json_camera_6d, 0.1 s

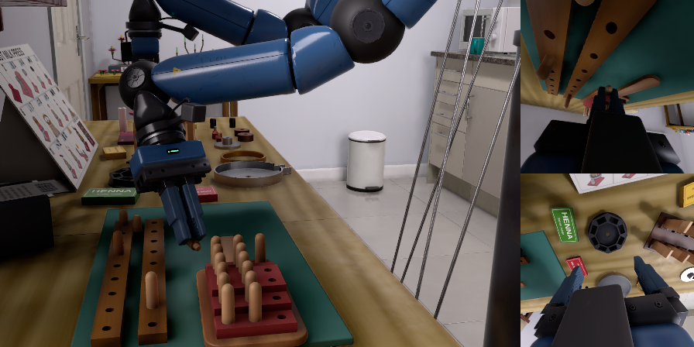R -220 -142 1110, 0 97 26, -18 -25 95, 94. L -92 78 744, 32 90 -29, 85 -14 51, 11. Base. Camera 316, 0 -97 -26
{"right": {"position": [-0.220, -0.142, 1.110], "rotation": [-0.983, 0.048, -0.176, -0.183, -0.254, 0.950], "gripper": 0.094}, "left": {"position": [-0.092, 0.078, 0.744], "rotation": [-0.421, 0.412, 0.808, 0.848, -0.137, 0.512], "gripper": 0.011}, "base": [0.000, 0.000, 0.000]}

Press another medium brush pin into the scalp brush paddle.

{"right": {"position": [-0.220, -0.142, 1.109], "rotation": [-0.983, 0.048, -0.176, -0.183, -0.255, 0.950], "gripper": 0.094}, "left": {"position": [-0.101, 0.078, 0.737], "rotation": [-0.455, 0.276, 0.847, 0.853, -0.137, 0.503], "gripper": 0.000}, "base": [0.000, 0.000, 0.000]}
